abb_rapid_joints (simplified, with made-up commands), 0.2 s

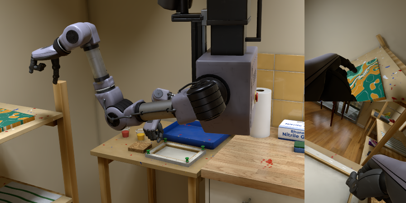R joints 5 46 102 78 -94 -54, 397 -404 56, -19 -5 -98, 33 94 -11, 0, tips 35 65 102, 22 42 64, 5 41 64, -11 37 59, -27 36 54. L joints 68 -16 97 -15 -108 2, 632 169 522, 34 -6 -94, -94 -4 -34, 59, tips 15 4 124, 25 -97 125, 5 -43 74, -11 -40 66, -27 -38 60. Torso joints 591. Base. Camera -187 1418 837, 30 -91 -29, -95 -30 -4
T_ROB_R: MoveAbsJ [5.1,45.8,101.6,78.0,-93.8,-53.7], v10, fine, tool0;
T_ROB_R: g_MoveTo 0.0;
T_ROB_R: Set_thumb [35.0,65.0,102.0];
T_ROB_R: Set_index [21.7,42.1,64.2];
T_ROB_R: Set_middle [5.0,40.7,64.4];
T_ROB_R: Set_ring [-11.2,37.3,58.6];
T_ROB_R: Set_little [-26.9,36.3,54.4];
T_ROB_L: MoveAbsJ [68.3,-16.1,96.9,-15.1,-108.0,2.4], v10, fine, tool0;
T_ROB_L: g_MoveTo 59.0;
T_ROB_L: Set_thumb [15.2,4.0,124.3];
T_ROB_L: Set_index [25.1,-96.6,125.3];
T_ROB_L: Set_middle [5.0,-43.4,74.3];
T_ROB_L: Set_ring [-11.3,-39.8,66.4];
T_ROB_L: Set_little [-27.1,-37.7,59.5];
Set_torso [591.3];
Set_base [0.0,0.0,0.0];

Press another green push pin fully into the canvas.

T_ROB_R: MoveAbsJ [4.8,52.8,94.5,85.3,-93.9,-63.9], v400, fine, tool0;
T_ROB_R: Set_thumb [34.6,65.4,101.7];
T_ROB_R: Set_index [21.6,41.9,63.1];
T_ROB_R: Set_middle [5.0,40.8,64.4];
T_ROB_R: Set_ring [-11.0,37.5,59.0];
T_ROB_R: Set_little [-26.6,36.4,54.3];
T_ROB_L: MoveAbsJ [68.3,-16.2,96.9,-15.1,-108.0,2.4], v10, fine, tool0;
T_ROB_L: g_MoveTo 59.2;
T_ROB_L: Set_thumb [15.1,4.0,124.2];
T_ROB_L: Set_index [24.9,-96.7,125.3];
T_ROB_L: Set_middle [5.0,-43.4,74.2];
T_ROB_L: Set_ring [-11.2,-39.8,66.3];
T_ROB_L: Set_little [-26.7,-37.6,60.0];
